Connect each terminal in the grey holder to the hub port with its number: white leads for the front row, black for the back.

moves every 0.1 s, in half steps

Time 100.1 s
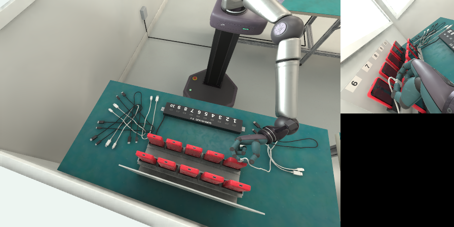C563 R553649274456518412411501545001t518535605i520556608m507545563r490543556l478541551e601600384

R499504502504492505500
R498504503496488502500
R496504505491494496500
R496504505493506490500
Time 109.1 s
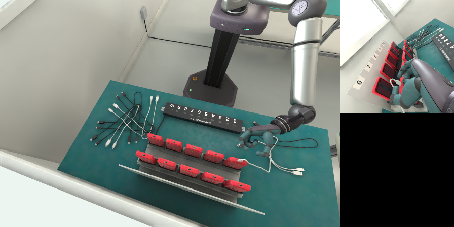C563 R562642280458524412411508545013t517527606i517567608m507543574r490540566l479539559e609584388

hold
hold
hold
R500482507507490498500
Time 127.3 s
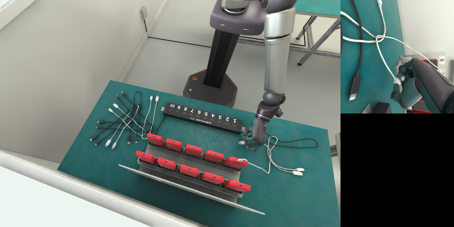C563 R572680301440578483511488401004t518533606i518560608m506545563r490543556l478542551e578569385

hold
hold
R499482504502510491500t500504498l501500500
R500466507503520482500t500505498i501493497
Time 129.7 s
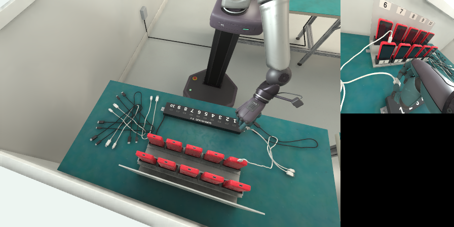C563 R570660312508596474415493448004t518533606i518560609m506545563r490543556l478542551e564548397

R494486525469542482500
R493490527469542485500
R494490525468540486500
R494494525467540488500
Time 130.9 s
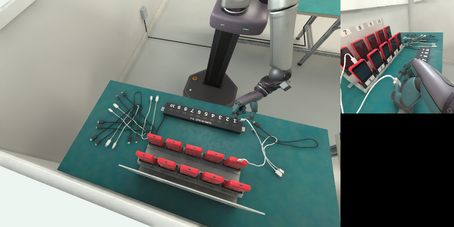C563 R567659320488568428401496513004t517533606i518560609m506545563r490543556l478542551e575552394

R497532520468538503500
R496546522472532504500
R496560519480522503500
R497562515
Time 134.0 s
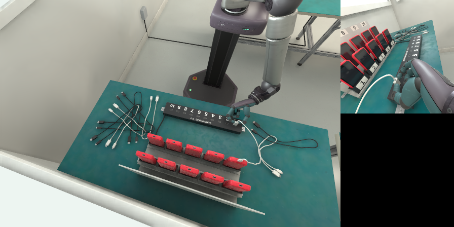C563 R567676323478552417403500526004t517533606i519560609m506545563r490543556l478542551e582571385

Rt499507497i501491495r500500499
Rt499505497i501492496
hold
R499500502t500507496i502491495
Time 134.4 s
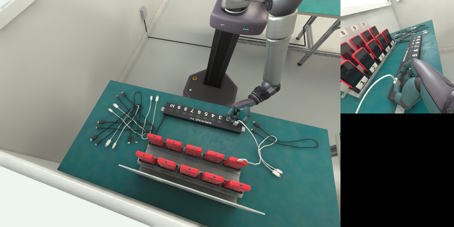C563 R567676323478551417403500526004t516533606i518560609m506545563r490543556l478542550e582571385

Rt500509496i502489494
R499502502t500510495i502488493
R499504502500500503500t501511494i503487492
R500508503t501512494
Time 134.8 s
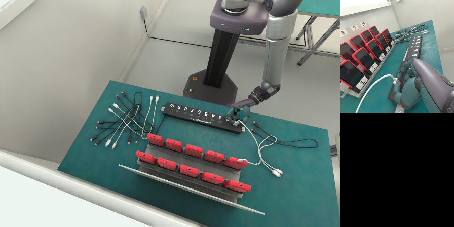C563 R567676323478551417403500526004t517533606i519560609m506545563r490543556l478542550e583571385

R500508503501500506500
R499508502i499488493
R499508502502500504500
R499510502502500504500
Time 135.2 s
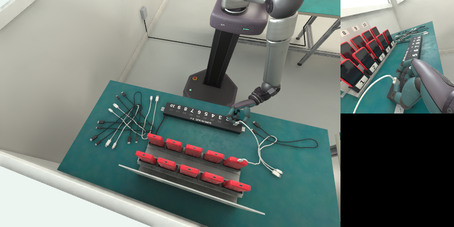C563 R567677323476551417403498526003t517534606i522559608m506545563r490543556l478542550e584573384

hold
hold
hold
hold
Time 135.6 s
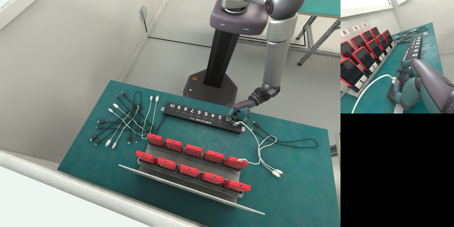C563 R567677323476551418404496526003t517534606i522559608m506545563r490543556l478542550e584574384

hold
hold
R498508503502490504500
R498510503502484507500
R496512505497480508500t502511494
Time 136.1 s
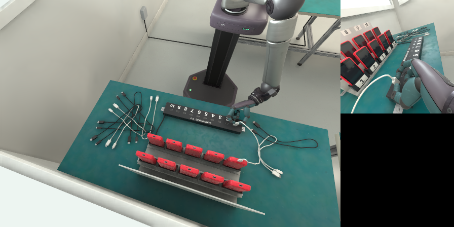C563 R567677323477551417403494523003t517534606i522559608m506545563r490543555l478542550e584574384

R497512508492484504500
R497510508488492496500
R495510506487500491500
R495512506491510486500
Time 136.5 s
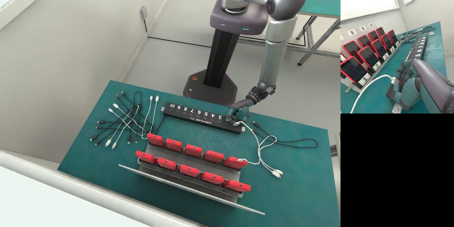C563 R567677323482548414402494518004t517533606i522559609m506545563r490542554l478542550e585574384

R495512504495518484500
R495512504500524483500
R496512502506526485500
R499512502509524487500
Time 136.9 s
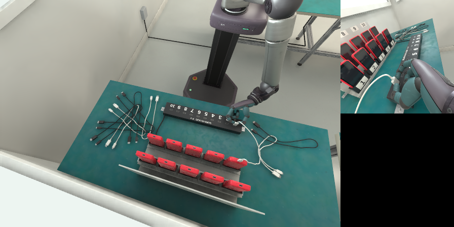C563 R567677323477550416404501527004t518533606i522559609m506545563r489543556l478542551e583573384

R500512500513518492500
R500512500513508499500
R500512500511500506500
R500510503501490508500
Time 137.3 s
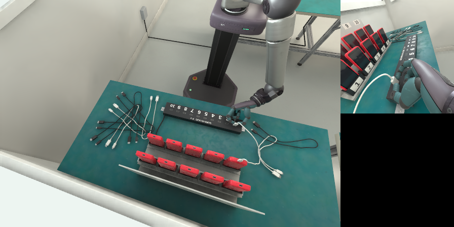C563 R566678323472556422406500534004t519533606i522559609m506545563r490543556l478542551e581573384

R499510504491482508500
R498510506489484504500
hold
hold
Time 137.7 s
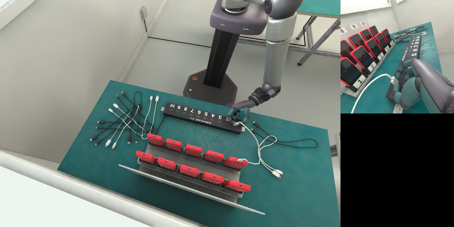C563 R567678323476553419404497527003t518533606i522559609m506545563r490542554l478542550e583573384

hold
R498510503496498499500
hold
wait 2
R498510503495502496500
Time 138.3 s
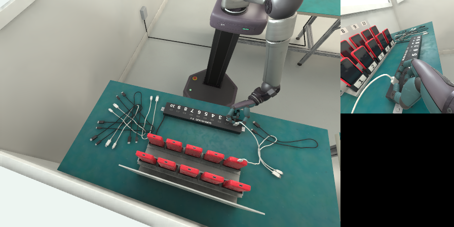C563 R567677323477553418403497526003t518533606i522559609m506545563r490542554l478542550e583573384

R498508503493506492500
R498508503490510490500
R499508504488512489500
R499510504487514488500
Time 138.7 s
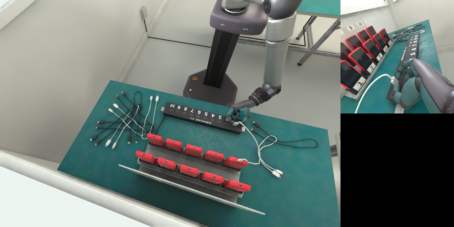C563 R566677323475551418405502531003t518533606i522559609m506545563r490542555l478542550e582573384

R499510504487514488500
R501512506487516488500
R501512506487516488500
R502514504491516488500
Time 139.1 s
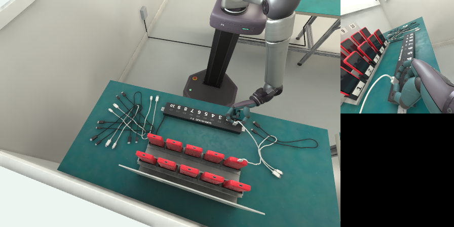C563 R566677324471549418408508538003t518533606i522559609m506545563r489543555l478542550e581573384

R503514502499510492500
R502512497502502497500
R501508496503492502500
R501508496500486507500
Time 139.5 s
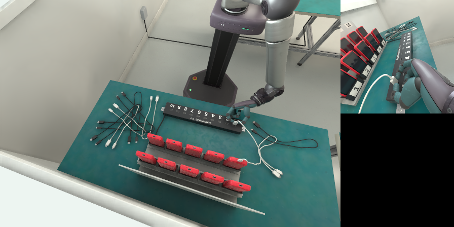C563 R566678324470551419408509539004t518533606i522559609m506545563r490543555l478542550e581574384

R500508497494484508500
R498508496492490504500
R498508496494498498500
hold
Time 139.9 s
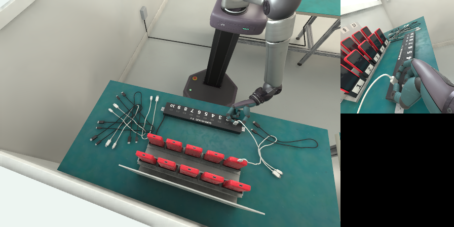C563 R567678324473549417407507535003t518533606i522559609m506545563r490543554l478542550e582574384

hold
R498508496497500498500
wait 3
R498504499
R499498502500498500500
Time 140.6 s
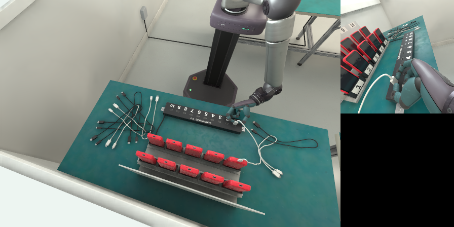C563 R567678324473549417407508536003t518533606i522559609m506545563r490543555l478542550e581574384

R499494502
R499488502
R499482502
R498476503t500508495i498490494
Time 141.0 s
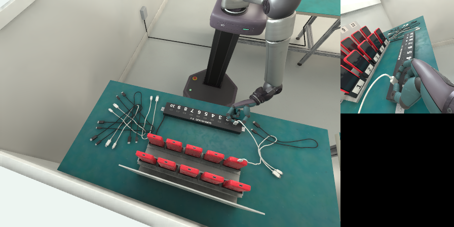C563 R567677324473549417407508535003t518533606i522559609m506545563r490543555l478542551e581572384

Rt500505497i498493496m500500499
R498488503t500504498i498494497
Rt500502500i500497500
Rt500503500i500498500
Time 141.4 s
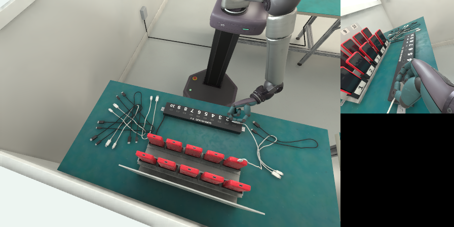C563 R567675325473549417407508535000t518538604i519553606m507545562r490543555l478542551e581570385

Rt500501502i500498502m500499512r500497511l501497509
Rt500502502
Rt500503502
Rt500504500
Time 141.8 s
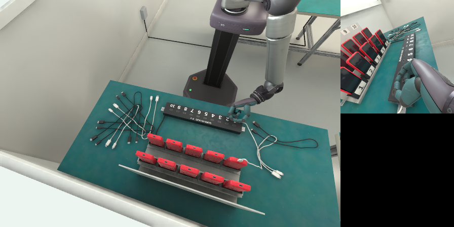C563 R567674324473549417407508535000t518539607i519552608m507544573r490540566l479539559e581570385

Rt500501499i500498499
R499496502501498498500t500501498i500497498m500500499r500501499l500500499
R499484504508490499500t500498499i500501499
R497470508518480496500t500493501i499509500m499500500l501500500
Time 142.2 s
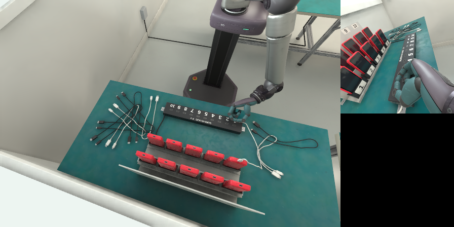C563 R567674324475551417406508533000t517539606i519552607m507544573r490541565l478539559e580570385

R496462509525470496500t500490501i498514500r500500501
R496460509531464495500t500490500i499512500m500500501l500500501
R497462508534460498500i499507500
R498464506536460499500
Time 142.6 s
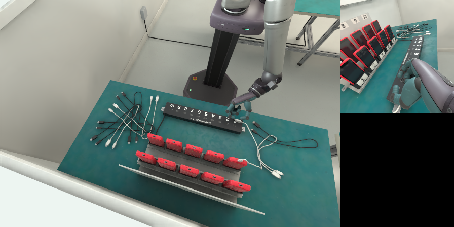C563 R567669326491564423402506517012t517528606i518566608m506544574r490541566l478539560e575559390

R496466505537460500500
R496466505536460502500
R496466505535458503500
R496468505535458506500
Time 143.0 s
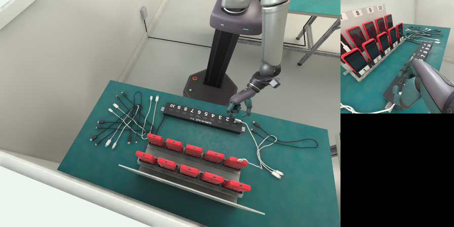C563 R567664327505577436400504496012t518528606i517567608m506544574r490541566l478539560e570549396

R498468503535460506500
R498470503536460509500
R499470502534460510500
R502470501533460512500
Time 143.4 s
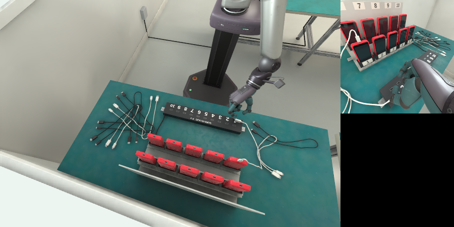C563 R567660327513588454403502476012t518528606i517567608m506544574r490541566l478539560e567542401

R502472501534460515500
R502474501533460517500
R502476501531460518500
R502478501530460520500
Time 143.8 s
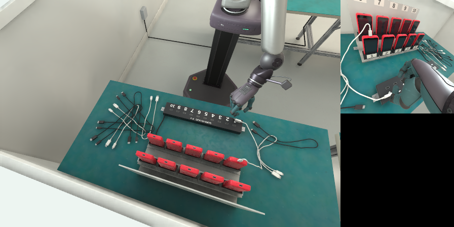C563 R568657328513595472410499457012t518528606i517567608m506544574r490541566l478539560e565538405

R504480501532460521500
R504484501531460523500
R504492501529460524500
R504498501525460526500
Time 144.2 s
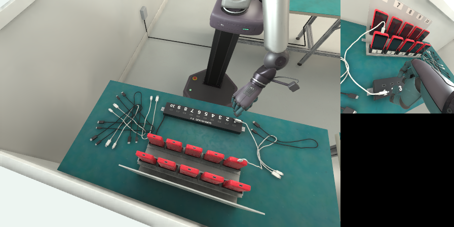C563 R568655328505599490421498439012t518528606i517567608m506544574r490541566l478539560e564537406

R504506501524462528500
R504510501523462529500
R504514501522462531500
R506518502521462533500
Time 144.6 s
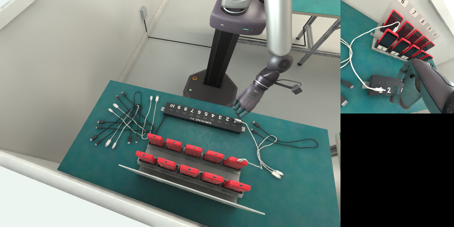C563 R568657328491600502436495424012t518528606i517567608m506544574r490541566l478539560e565539404

R506522502518462533500
R506524502518462533500
R506526502515462533500
R506528502514462535500
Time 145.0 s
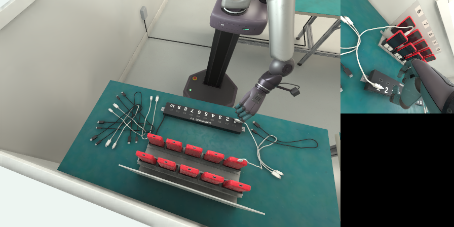C563 R569661329473596507453493412012t518528606i517567608m506544574r490541566l478539560e568542401

R504536501511464535500
R503542502509468532500
R503536502506476522500
hold
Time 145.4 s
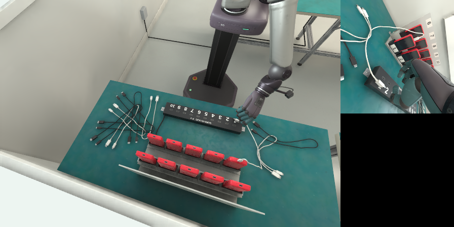C563 R569666328457590506469492405012t518528606i517567608m506544574r490541566l478539560e573547397

hold
R499502504499498502500
hold
hold
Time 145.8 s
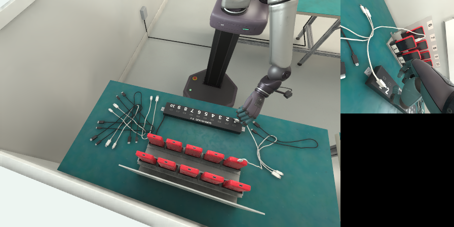C563 R569667329456590505471491405012t518528606i517567608m506544574r490541566l478539560e574548396

hold
R503510502503504510500
R507522500506510522500t500503499i500497499m500500499r500500499l501500499
R514538501512514531500t500500501i500499500m500500501r500499500l501500500
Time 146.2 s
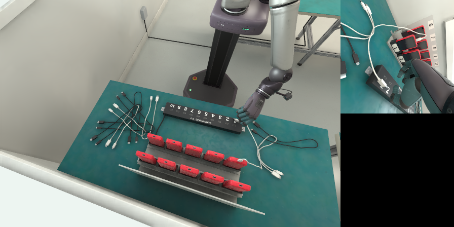C563 R569669329451587508469491405010t517529606i517565607m506544574r490541566l479539559e575550395

R516548502512514534500t500502499i500498499m500500499r500500499l500500499
R514554505510512530500t500500501i500500501m500500501r500500501l500500501
R509556504506508522500
R505550504505506514500
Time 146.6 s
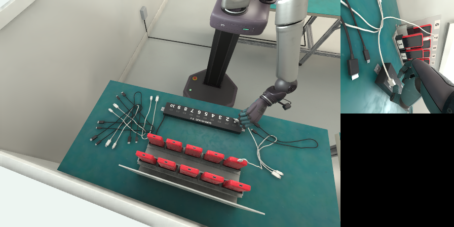C563 R571676329439578516465491407010t517529607i518565608m506544574r490540566l479539560e583561389

R502540504
R500526503
hold
hold
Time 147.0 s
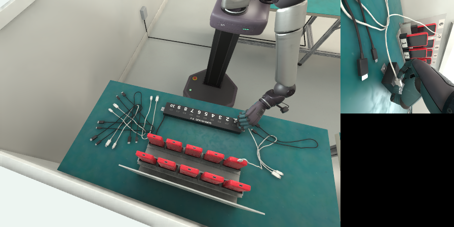C563 R571680329438576518464492407010t516529606i518565608m506544574r490540567l479539560e585566387

Rt501505500i501494500
hold
Ri500494499
Ri500494499
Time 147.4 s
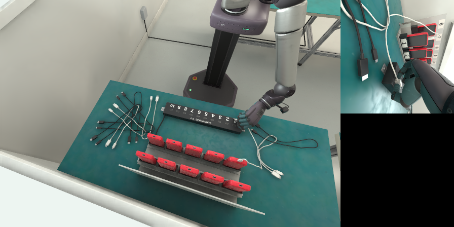C563 R571680329438577518464492407003t516533606i518559608m506544574r490540567l479539560e585566387

hold
Rt501502500i500495500
Rt501503500i500495500
Rt501501500i500498500
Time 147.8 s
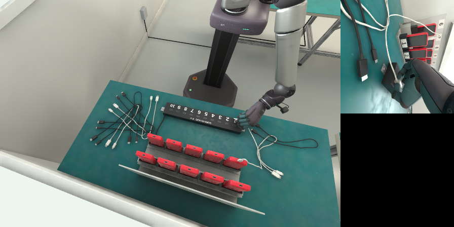C563 R571680329438577517464492407000t517535606i519555608m507544574r490540567l479539560e585566387

Rt501500499i500499499m500500499r500500499l500500499
Rt501502498i500497498m500500497r500500497l501500497
Ri501497498
Rt501503499i501496498m500500497r500500497l501500497
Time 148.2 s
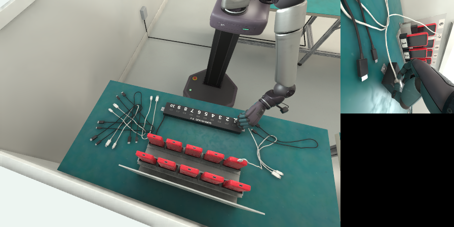C563 R571680329438577517463492407000t517535605i519555607m507544572r490540564l479539557e585566387

Ri501496499m500500497r500500497l500500497
Rm500500497r500500497
Rm500500497r500500497l500500498
Rm500500497r500500497l500501498
hold
Rt500503499m500500497r500501498
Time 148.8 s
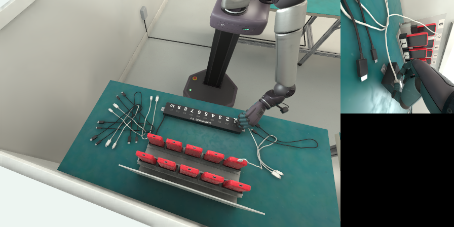C563 R571680329438576517463491407000t517535606i519555607m507544567r490540559l479540553e585566387

R499492504m500501498l500501499
R499482504
R499474504i500496498r499501499l500501499
R499466502i500497499
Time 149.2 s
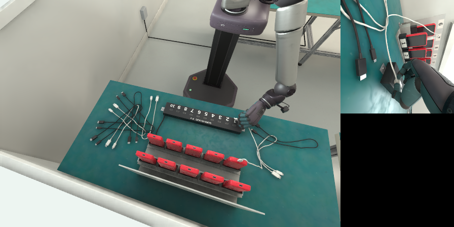C563 R571679329438577517464492407000t517535606i519554608m507545565r490541558l478541552e585565387

R499460502t501502500m500499502r500501501l500500501
R499460502r500500502
R499468502m500499502l501499502
R500480503m500500502
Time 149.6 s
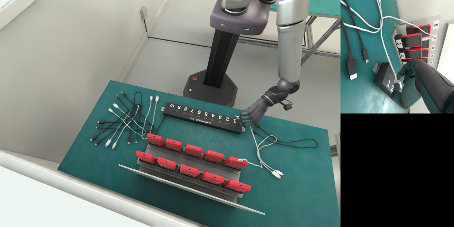C563 R571673329438577517464492407000t517535607i519554608m507544566r490542559l478541554e584561389

hold
hold
hold
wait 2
R498480506488498493500t500505497i501496497r500500501
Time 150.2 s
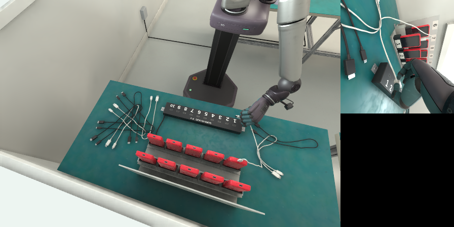C563 R571672329438577517464492407000t517535607i519554608m507544568r490542560l479540554e584560389

R497464510476498485500t501508496i502493495m500500499r500500499
R498452513465496480500t501509496i502492495m500500497r500501498l500501498
R497452515461496476500t501509496i501491495
R495454514459494472500m500500497r500501498
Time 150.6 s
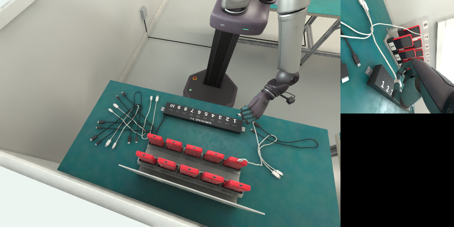C563 R571667330445583505464482409000t517536606i520554608m507544565r490542558l478541553e582553393

R494458511458492469500m500501498r500501498l500501498
R493458510458490469500
R494460508461488469500
R492462507462486467500
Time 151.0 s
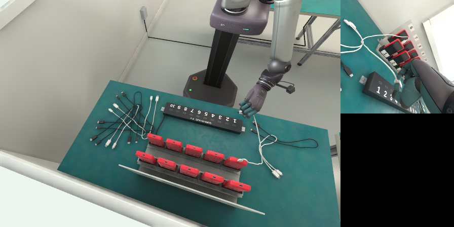C563 R571661330458589484464467412000t517535606i519554608m507545563r490543556l478542551e579545399

R492464504464484464500
R492466501467482461500
R490468497471480459500
R489474494476480458500
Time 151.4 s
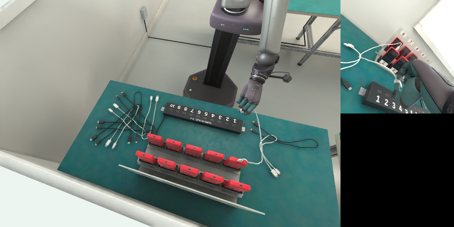C563 R571656329478591465465459416000t517535606i519554608m507545563r490543556l478542551e571540402

R486480489480480456500t502511494i502489493m500500499
R487490488484480454500t502513493i503487492
R483498485488482452500t502511494i502489493r500500499
R485508487495482449500t502513493i502488492
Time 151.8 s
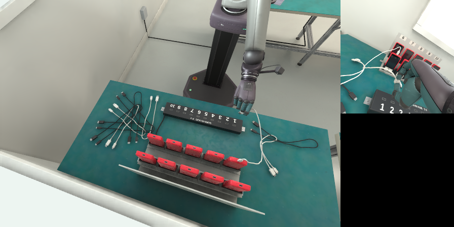C563 R570654327502590456464460416000t516535606i519554608m507545563r490543556l478542551e557540405

R483514485498484449500t502515492i503486490
R485520487502486450500t503516490i504484488
R484526488505486449500t503518489i504483487
R487528491506488448500t503519488i504482486
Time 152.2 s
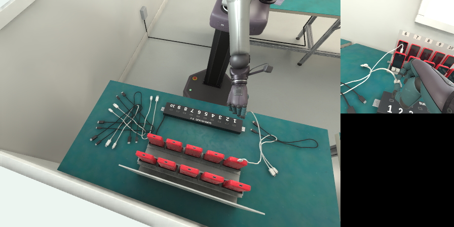C563 R569657324529586457461470413000t516536606i519554608m507545563r490543556l478542551e540545407

R486530492508490449500
R488532493509494447500
R488534493511496448500
R489542494511496451500
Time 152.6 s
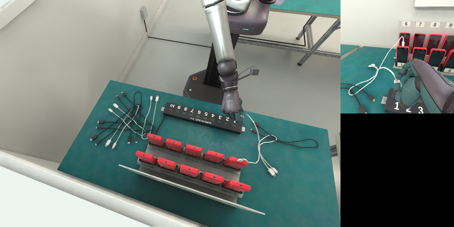C563 R569662323553576463459485410000t516536606i519554608m507545563r490543556l478542551e521558412

R489544494509498457500
R491536498505500469500
R496522499503500482500
R499508502t503515491i503485489
